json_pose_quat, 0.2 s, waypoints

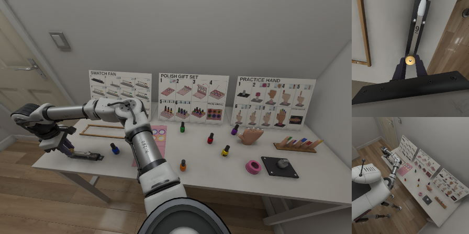R 482 564 52, 0 0 -100, -89 -46 0, 24. Base. Camera 252 13 545, 73 11 -67, 15 -99 0
{"arm": {"position": [0.482, 0.564, 0.052], "rotation": [0.000, 0.855, -0.518, 0.002], "gripper": 0.024}, "base": [0.000, 0.000, 0.000]}

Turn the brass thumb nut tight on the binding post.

{"arm": {"position": [0.482, 0.564, 0.050], "rotation": [0.001, 0.857, -0.515, 0.002], "gripper": 0.039}}
